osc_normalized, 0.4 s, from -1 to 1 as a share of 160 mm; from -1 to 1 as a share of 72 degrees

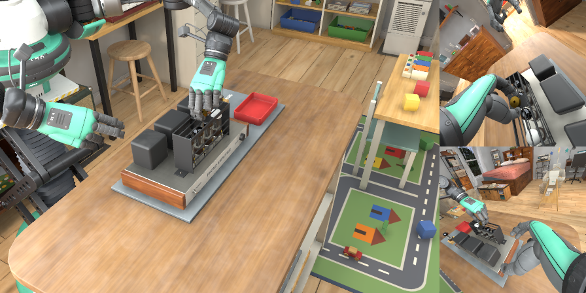R 489 -94 261, -21 68 -70, 96 30 0, 69, tips 15 5 124, 24 89 126, 6 89 125, -10 40 66, -22 39 59. L 552 168 189, -1 1 -100, -24 97 1, 23, tips 15 -25 124, 24 -64 126, 7 -62 127, -10 -40 66, -22 -39 59. Base. Camera 1110 -512 738, -48 64 -60, 81 59 0

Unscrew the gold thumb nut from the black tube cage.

[0.000, 0.000, 0.000, 0.000, 0.000, 0.000, -0.44, 0.000, 0.000, 0.000, 0.000, 0.000, 0.000, 0.000, 0.000, 0.000, 0.000, 0.000, 0.000, 0.000, 0.000, 0.000, 0.003, -0.001, 0.000, -0.001, -0.002, 0.544, 0.90, 0.003, -0.065, -0.016, -0.006, 0.043, -0.013, -0.003, 0.011, -0.008, 0.000, 0.000, -0.024, 0.005, 0.000, -0.015, 0.000, 0.000, 0.000]
